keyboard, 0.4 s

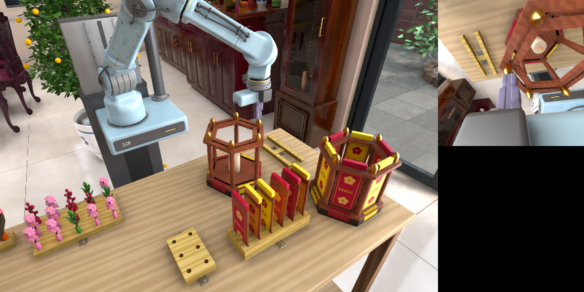R 103 389 732, 0 100 0, -87 0 -50, 0. Camera 615, -2 57 82, 100 4 0

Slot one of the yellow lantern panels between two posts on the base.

> d17 r26 s38 k3 l2 z23
